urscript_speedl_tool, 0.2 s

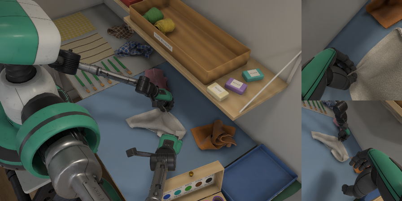R 59 899 550, 4 98 17, 23 -17 96, 52, tips 15 13 124, 21 80 125, 4 81 125, -13 81 121, -28 83 109. L 78 1075 899, 1 100 0, -93 1 -36, 3, tips 16 -42 122, 21 -60 125, 4 -60 124, -12 -57 122, -27 -59 110. Base. Camera 1092, 1 75 67, 100 -1 0

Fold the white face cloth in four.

speedl(in_tool([0.000, 0.000, 0.000, 0.00, 0.00, 0.00]), a=5) # right
rq_move(117) # right
set_thumb([0.000, 0.000, 0.000]) # right
set_index([0.000, 0.000, 0.000]) # right
set_middle([0.000, 0.000, 0.000]) # right
set_ring([0.000, 0.000, 0.000]) # right
set_little([0.000, 0.000, 0.000]) # right
speedl(in_tool([-0.001, 0.024, -0.054, 0.00, 0.00, 0.00]), a=5) # left
rq_move(255) # left
set_thumb([0.000, 0.000, 0.000]) # left
set_index([0.000, 0.000, 0.000]) # left
set_middle([0.000, 0.000, 0.000]) # left
set_ring([0.000, 0.000, 0.000]) # left
set_little([0.000, 0.000, 0.000]) # left
set_base([0.000, 0.000, 0.00])
